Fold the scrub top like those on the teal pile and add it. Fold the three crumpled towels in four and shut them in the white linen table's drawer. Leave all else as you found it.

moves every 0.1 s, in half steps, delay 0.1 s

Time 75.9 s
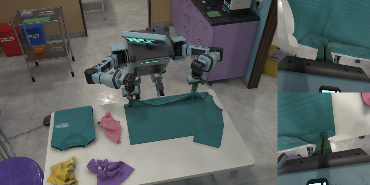C541 R474823605498599514401500483006e406783630 L587808613499600505402500483004e632773669

R497500534 L497500534 B517500500
R497500534 L495500534 B516499500
R495500534 L495498534 B516499499
R495500532 L495498532 B516500500
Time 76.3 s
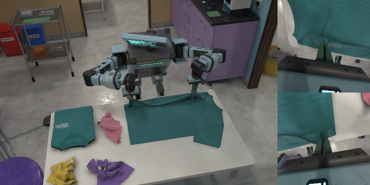C541 R474823605497599513401500483006e404783624 L587809613499600505402500483004e636773666

R498500530 L498500530 B516500500
R498500530500498500500 L498500530 B516500500
R496500530 L496500530e511494517 B515500499
R496500528 L496500530 B514500500
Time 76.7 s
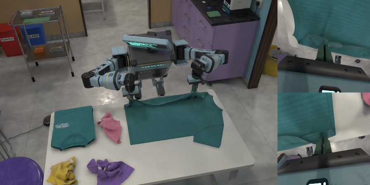C541 R474823605497599513402500482006e402783619 L587808612499600505402500483004e640774662

R498498526 L498498528 B513500500
R498498526e491492507 L498500526 B513500500
R498500524 L498500524 B512500500
R498500522 L496500522 B511499500
